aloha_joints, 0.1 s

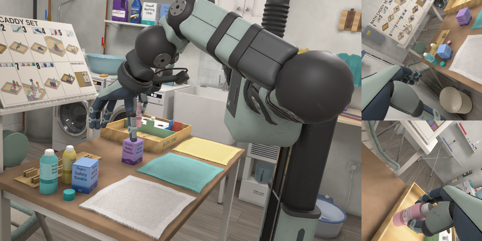R joints 151 18 -21 128 8 19 5, 433 -402 168, 0 -1 -100, 83 -55 1, 25, tips 12 20 104, 20 58 106, 5 57 105, -8 36 47. L joints 142 79 65 125 68 -17 -76, 408 276 285, 0 0 -100, -76 64 0, 81, tips 13 10 103, 18 -89 104, 3 -89 105, -11 -90 102. Torso joints 753. Base. Camera 309 889 480, -4 -97 -25, -99 1 12
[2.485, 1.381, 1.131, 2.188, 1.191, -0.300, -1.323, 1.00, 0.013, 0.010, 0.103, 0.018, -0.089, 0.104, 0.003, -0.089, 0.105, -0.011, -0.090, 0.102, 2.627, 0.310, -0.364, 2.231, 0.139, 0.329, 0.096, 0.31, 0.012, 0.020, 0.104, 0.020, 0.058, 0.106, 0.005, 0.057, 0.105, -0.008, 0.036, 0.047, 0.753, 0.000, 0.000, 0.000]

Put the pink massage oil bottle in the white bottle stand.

[2.485, 1.380, 1.131, 2.188, 1.191, -0.299, -1.323, 1.00, 0.013, 0.010, 0.103, 0.018, -0.089, 0.104, 0.003, -0.089, 0.105, -0.011, -0.090, 0.102, 2.674, 0.407, -0.493, 2.194, 0.072, 0.308, -0.053, 0.13, 0.013, 0.035, 0.100, 0.019, 0.049, 0.103, 0.005, 0.050, 0.102, -0.008, 0.035, 0.047, 0.753, 0.000, 0.000, 0.000]
